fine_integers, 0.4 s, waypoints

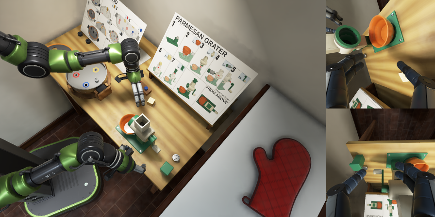R 483 -245 146, 40 12 -91, -44 90 -8, 65, tips 0 -42 146, 12 40 146, -12 40 147. L 589 8 117, -6 -72 -69, 12 68 -73, 74, tips 0 46 145, 12 -45 147, -12 -45 147. Camera 442 -413 961, 25 37 -90, 92 -38 10
48310,-24464,14584,-6346,26381,301,6483,0,-4171,14580,1152,4006,14633,-1151,4038,14660,58921,771,11712,-2073,-28654,12380,7421,0,4615,14505,1152,-4522,14676,-1152,-4510,14658

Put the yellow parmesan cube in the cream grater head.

48187,-24437,14510,-6345,26377,303,6457,0,-4165,14585,1152,4093,14635,-1152,4072,14662,61926,2762,10712,-10295,-31057,6129,7542,0,4655,14507,1151,-4544,14674,-1152,-4629,14656
